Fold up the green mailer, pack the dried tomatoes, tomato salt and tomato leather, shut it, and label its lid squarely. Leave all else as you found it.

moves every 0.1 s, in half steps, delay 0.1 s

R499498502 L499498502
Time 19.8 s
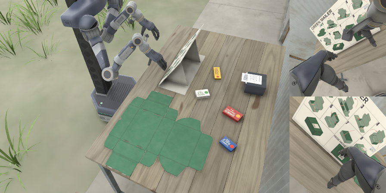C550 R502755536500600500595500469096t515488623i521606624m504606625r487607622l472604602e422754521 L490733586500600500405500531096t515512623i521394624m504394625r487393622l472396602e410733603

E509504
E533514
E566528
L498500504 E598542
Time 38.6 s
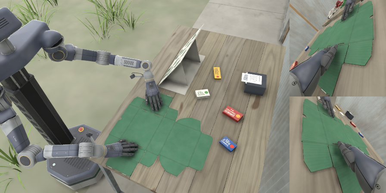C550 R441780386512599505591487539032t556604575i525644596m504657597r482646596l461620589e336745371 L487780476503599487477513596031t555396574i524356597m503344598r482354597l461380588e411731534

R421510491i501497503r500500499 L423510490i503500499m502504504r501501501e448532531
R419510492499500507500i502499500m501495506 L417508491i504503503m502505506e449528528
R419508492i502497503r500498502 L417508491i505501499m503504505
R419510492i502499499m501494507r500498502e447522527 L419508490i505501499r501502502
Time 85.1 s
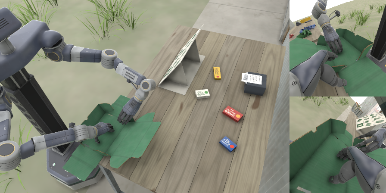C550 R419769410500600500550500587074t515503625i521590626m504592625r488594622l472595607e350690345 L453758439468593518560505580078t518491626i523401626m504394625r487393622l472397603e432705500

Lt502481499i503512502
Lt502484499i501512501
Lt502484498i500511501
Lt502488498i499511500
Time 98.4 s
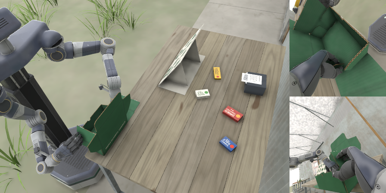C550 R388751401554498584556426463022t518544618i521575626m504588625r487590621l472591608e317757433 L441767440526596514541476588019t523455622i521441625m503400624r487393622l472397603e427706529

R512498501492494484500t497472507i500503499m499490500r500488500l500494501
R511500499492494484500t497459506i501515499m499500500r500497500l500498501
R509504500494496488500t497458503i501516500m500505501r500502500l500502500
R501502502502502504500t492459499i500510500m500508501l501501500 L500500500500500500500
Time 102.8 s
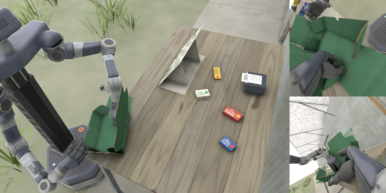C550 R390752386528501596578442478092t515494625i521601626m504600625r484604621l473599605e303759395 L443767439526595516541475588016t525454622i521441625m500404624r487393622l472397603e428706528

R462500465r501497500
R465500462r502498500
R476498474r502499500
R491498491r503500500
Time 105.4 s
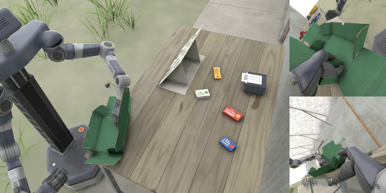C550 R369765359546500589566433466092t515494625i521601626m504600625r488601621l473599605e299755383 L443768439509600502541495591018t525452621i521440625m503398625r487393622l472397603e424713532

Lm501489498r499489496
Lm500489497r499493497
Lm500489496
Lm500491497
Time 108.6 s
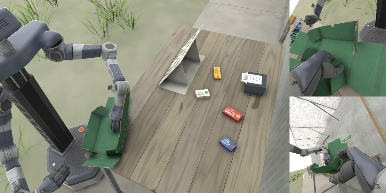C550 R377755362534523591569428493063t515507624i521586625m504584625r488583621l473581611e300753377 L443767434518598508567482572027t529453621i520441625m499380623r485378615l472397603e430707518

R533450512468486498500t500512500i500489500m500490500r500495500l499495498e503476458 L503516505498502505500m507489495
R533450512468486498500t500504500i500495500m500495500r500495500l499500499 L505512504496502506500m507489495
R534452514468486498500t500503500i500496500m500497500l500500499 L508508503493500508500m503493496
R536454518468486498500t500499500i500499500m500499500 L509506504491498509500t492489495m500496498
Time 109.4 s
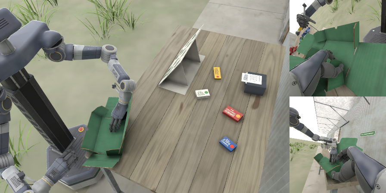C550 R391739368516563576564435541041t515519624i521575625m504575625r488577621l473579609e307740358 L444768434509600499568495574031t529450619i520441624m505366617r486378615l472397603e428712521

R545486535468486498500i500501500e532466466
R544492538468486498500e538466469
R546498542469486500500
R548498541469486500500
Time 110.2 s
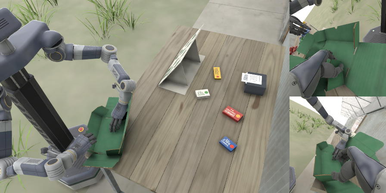C550 R411738384503592538549465580043t515518624i521575625m504576625r488577621l473578610e328724347 L444768434509600499568495574031t529449619i520441624m505366617r486378615l472397603e428712521

R546500542468486498500e563456495
R546506542468486498500e564458501
R542516539470486498500e563462508
R535540534470486499500
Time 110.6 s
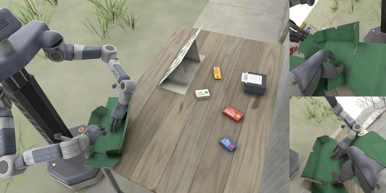C550 R421740392500599515538486591043t515518624i521575625m504576625r488577621l473578610e342715347 L444768434509600499568495574031t529449619i520441624m505366617r486378615l472397603e428712521

R530564528472486498500
R521576519479490497500
R511582512486494498500e513518516
R503580505
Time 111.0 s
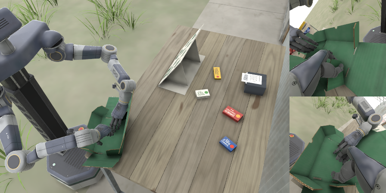C550 R426756396500600498531502595043t515518624i521575625m504576625r488577621l473578610e348716352 L444768434509600499568495574031t529449619i520441624m505366617r486378615l472397603e428712521

R500570500497500499500
R500542500
R500514500500500500500
hold
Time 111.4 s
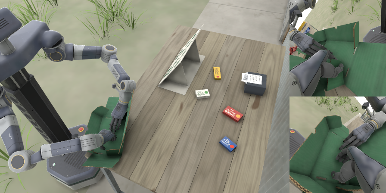C550 R426766396500600497531503595043t515518624i521575625m504576625r488576621l473578610e348720354 L444768434509600499568495574031t529449619i520441624m505366617r486378615l472397603e428712521

R498498501
Lt496494497i500507498
Lt498498499i500502499l500499500
Lt500501500i500499500
Lt499503501i500498500l500499499
Lt499504501i500496500l500498499
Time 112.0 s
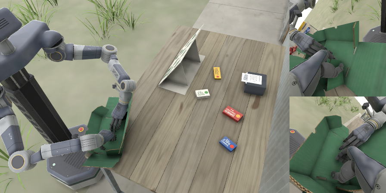C550 R427766396500600497531503595043t515518624i521575625m504576625r488576621l473578610e348720353 L444768434509600499568495573032t531450618i519440624m505366617r486378615l472396602e428712521

L498500501498500501500t498505501i500495500l500499500
Lt492531505i501476500m500511505r501507503
Lt487552505i501473502m499519507r501511505
Lt488547504i501466500m499517506r501511505
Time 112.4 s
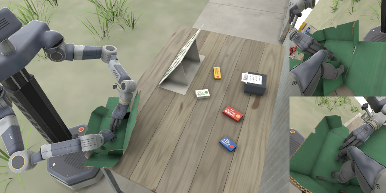C550 R427766396500600497531503595043t515518624i521575625m504576625r488576621l473578610e347720353 L444769434508600499568495573055t527468623i520424625m505372620r486382617l472395602e428712521

Lt492532499m500515503r501508503
Lt496515498i501488499m500510502
Li500496499
Lt499503499i500497499r500501500
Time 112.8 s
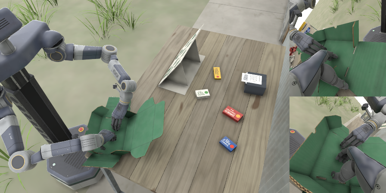C550 R427766396500600497531503595043t515518624i521575625m504576625r488576621l473578610e347720353 L444769434508600498568495573096t516511623i521396625m504392625r487392621l472395602e428712521

Lm500501500
R498502501 L494498505505490504500m500501500
R497504499 L490496512507482510500
L491496509
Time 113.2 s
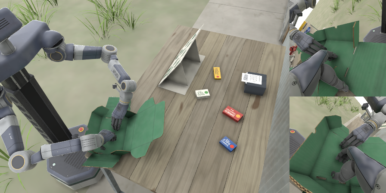C550 R427766395500600497531503595043t515518624i521575625m504576625r488576621l473578610e347720353 L444768435506600501564495577096t516512623i521394624m504393625r487393621l472395602e428712522

L495498503501496502500e503494501
hold
hold
hold
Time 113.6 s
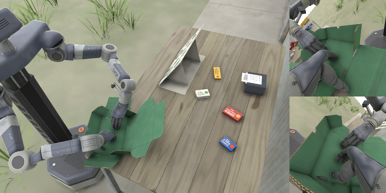C550 R426767395500600497531503595043t515518624i521575625m504576625r488576621l473578610e347721353 L443768436504600502561496579096t515512623i521394624m504393625r487393621l472395602e428711523

R496500502 L494496505502492504500
R496502505 L490494512504486507500
R496502505501500502500 L488492513504484507500
R496502505 L487492514503482510500
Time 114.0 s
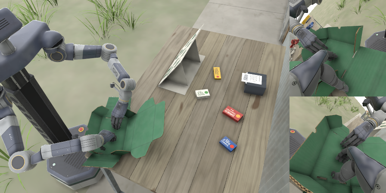C550 R426767396500600497531503595043t515518624i521575625m504576625r488576621l473578610e347721354 L442767438500600504554496584096t515512623i521394624m504393625r487393621l472395602e427712525

R497504504 L486494516505478511500
R498508501 L486496521505472511500
R497508499 L484498526505470509500e485500537
R496506500 L483502529503468505500e480500544
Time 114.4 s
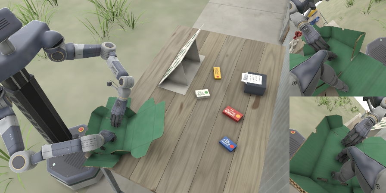C550 R426768396499600498531503595043t515518624i521575625m504576625r488576621l473578610e347722354 L439766441491599507539497592096t515512623i521394624m504393625r487393621l472395602e424712532

R496506500 L482506527501468502500e474506547
R496508500498500501500 L483512524498472501500e472512541
R496510497 L489518514500484500500
R495512498i501501501 L496522505500496500500
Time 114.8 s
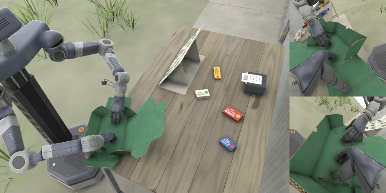C550 R426769396499600497531503595043t515518624i520575625m504576625r488576621l473578610e347722354 L435768447488599505518497598096t515512623i521394624m504393625r487393621l472395602e419714540

R487514500498506501500m500500501 L500516500500506500500
R479514502498512501500i501502501 L503514501503514501500
R473514505496514502500 L503512501504516500500
R471514508497514504500 L503512501506518499500
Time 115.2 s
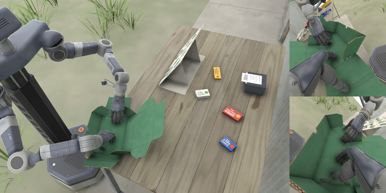C550 R424769397500600498537502593042t515518624i520575625m504576625r488576621l473578610e343724353 L436769447489599502523500597096t515512623i521394624m504394624r487393621l472395602e419716540

R471514508497514504500i502502501m500501500 L502512499507518501500
R471514508497514504500 L500512500507518501500
R471514508497514504500i502503501 L500512500508518498500m500500502
R470514511497514504500e475510495 L499512498509518500500m501500502
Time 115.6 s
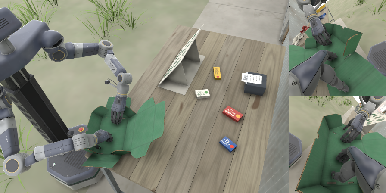C550 R419769398500600498549502587043t515518624i520575625m504576625r488576621l473578610e336727352 L438769447490599503535500594096t515512623i521394624m503394624r487393621l472395602e420715537

R470514511497512504500i503502501 L499512498507518501500
R471514510497512504500 L496512497507518501500
R472514512497514504500 L496512497509518500500m502499502e519486472
R472514512497512504500 L496512497508518498500m503498501
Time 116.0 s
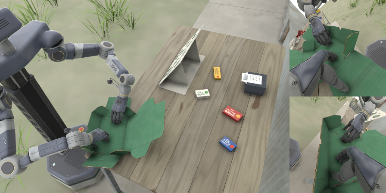C550 R415769400500600499558501582043t515518624i521576626m504576625r488576621l473578610e330729351 L438769446490599504544501590096t515512623i521394624m502395625r487393621l472395602e423714533

R479514508497506504500 L495514498508514498500m503498501
L494510501
R492516502 L494488501m503498501
R492518502i501501500 L494460501m504498501
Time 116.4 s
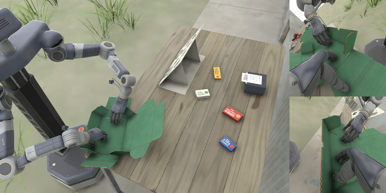C550 R412769401500600499562501579043t513518624i522576626m504576625r488576621l473578610e328730351 L439769446491599506549500587096t515512623i521394624m504393626r487393621l472395602e424713532

R492522502t503500501 L497440499m501500500e516462496
Rt504500501 L500440500m499501499
R491522500 L500462500m498501499
Rt505499501i500501501
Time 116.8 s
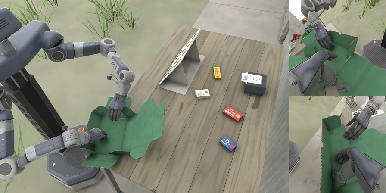C550 R412769401501600499562500579042t513519624i522576625m504576625r488576621l473578610e328731352 L438757446491599508550497587096t515512623i521394624m505394625r487393621l472395602e426707532

Rt505498501
Rt506498501
Ri500501501
Rt507497500
Ri499502501
Rt508497500
hold
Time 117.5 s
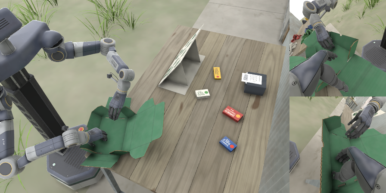C550 R412769402501600499561500579043t513518624i521575625m504576625r488576621l473578610e328731352 L438757446491599508550497586096t515512623i521394624m504393625r487393621l472395602e426707532

hold
Rt509497500
hold
Rt510497500
Rm501500500
Rt511497501
Ri499503501
hold
Rt512496500m499500500
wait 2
Rt513496501
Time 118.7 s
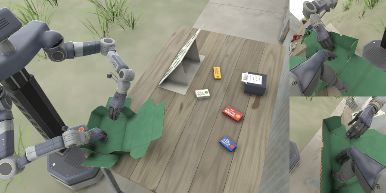C550 R412769402501600499561500580043t513518624i521575625m504576625r488576621l473578610e328731352 L438757446491599508550497586096t515512623i521394624m504393625r487393621l472395602e426707532

hold
hold
Ri499504501
Rt514496500
Ri498504501
Rt514495500
Rt515495500
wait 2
Ri498505501
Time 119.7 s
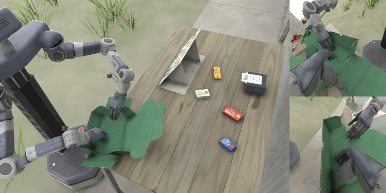C550 R412769402501600499560500580043t514518624i521575625m504576625r488576621l473578610e328731352 L438757446491599508550497586096t515512623i521394624m504393625r487393621l472395602e426707532

Rt516495500
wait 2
Rt517495500
hold
Ri498506500
Rt517495500
Rt518495500
hold
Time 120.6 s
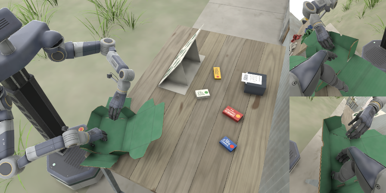C550 R412769402500600499560501580044t517518624i520577625m504576625r488576621l473578610e328730352 L438757446491599508550497586096t515512623i521394624m504393625r487393621l472395602e426707532

Rt507497501i500503501
Rt500505500i500498500m500499500
Rt498510499i500495500m500498500
Rt498513498i500493500m500497500
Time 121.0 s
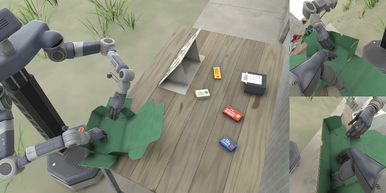C550 R412769402500600499561501579043t517519625i520578625m504575625r488576621l473578610e328731352 L438757446491599508550497586096t515512623i521394624m504393625r487393621l472395602e426707532

R493522499t498511498i501494500
Rt499502499m500499500
Rt499489502i501500501m500503501
Rt499489502
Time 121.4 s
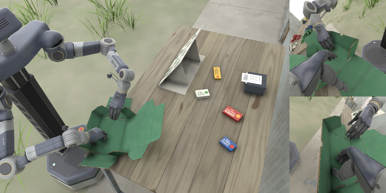C550 R412769402501600500562500579034t515526623i520576625m504573625r488576621l473578610e328731352 L438757446491599508550497586096t515512623i521394624m504393625r487393621l472395602e426707532

Rt500491501i502500501m500504501
Rt500491501i502499501 L497500499
Rt500492501m500504501
Rt499493500
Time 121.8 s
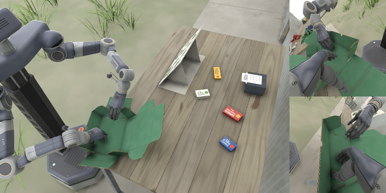C550 R412769402500600499562500579042t516519624i521577625m504576625r488576621l473578610e328731352 L438757446491599508550497586096t515512623i521394624m504393625r487393621l472395602e426707532

Rt499493500
Ri502498501
Rt500500501
Rt500503500
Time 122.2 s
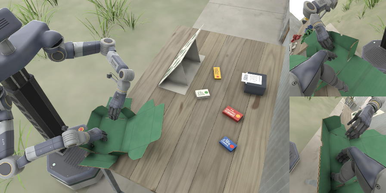C550 R412769402501600500562500578048t515514625i521577626m504577625r488576621l473578610e328731352 L438757446491599508550497586096t515512623i521394624m504393625r487393621l472395602e426707532

Rt500504500
Rt500504500
Rt500504500i501497501
hold
Ri501496500
hold
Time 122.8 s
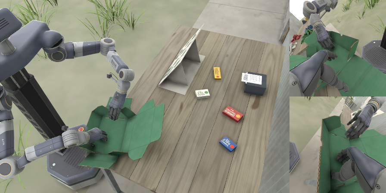C550 R412769402501600500562500578044t515518625i521577626m504577626r488576621l473578610e328731352 L438757446491599508550497586096t515512623i521394624m504393625r487393621l472395602e426707532

Rt500500499m501500500
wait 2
Rt500499500i501496500m500499500
R492520497 L509500500500496500500
R493514499 L539504498500484500500
R495506498 L565510496500472500500
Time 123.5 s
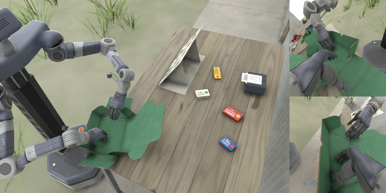C550 R412769402501600500562500579044t515518624i521576625m504577625r488576621l473578610e328731352 L440757446491599508548497588096t515512623i521394624m504393625r487393621l472395602e426707532

R495500498 L569514494500470500500e506500486
R493494499 L560516494500476500500e507498483
R484490499 L539520498
R476488501498502501500i499501500 L521520496
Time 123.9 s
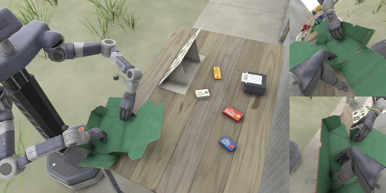C550 R412768402499600498561503579042t515518624i522573626m504576625r488576621l473578610e328730351 L455761445489599506530497595096t515512623i521394624m504393625r487393621l472395602e427708528

R476494506498508501500i499503500 L508512494499506498500
R480498513498512501500 L504502491499512498500
R481500516500514500500t501500501e487504500 L502500490500516500500
R483502515500516500500 L503500487500516500500
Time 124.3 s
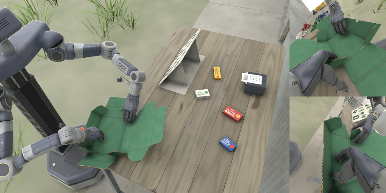C550 R407767404498600497567504574043t514518624i521575626m504576625r488576621l473578610e324731351 L457763443489599507537498593096t515512623i521394624m504393625r487393621l472395602e429708524

R482500514500516500500 L503500487500514500500r500501501
R483500515500514500500t501499500 L501498488502514499500
R483500515500514500500t501499500 L501498488501514497500
R484500517500514500500 L501500488499514498500
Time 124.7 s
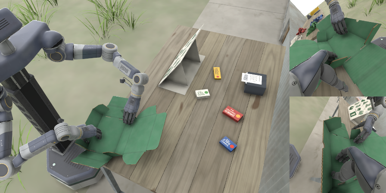C550 R404767406498600497575504566043t515518625i521576626m504576625r488576621l473578610e321733352 L458763441490599508546497589096t515512623i521394624m504393625r487393622l472395602e431707517

R484500517500514500500 L500500487500514500500
R485500514500514500500 L500500487500516500500
R485500514500516500500 L500500487500516500500
R487500514500514500500 L498500487500512500500
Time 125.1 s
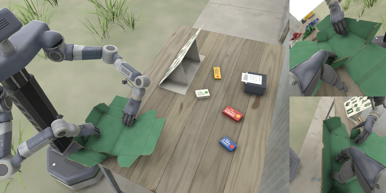C550 R401767410497600498582504558043t515518624i521576626m504576625r488576621l473578610e319736354 L458763438491599509556498583096t515512623i521394624m504393625r488393622l472395602e432707510

R491500509 Lr500500499
L497498499
hold
hold
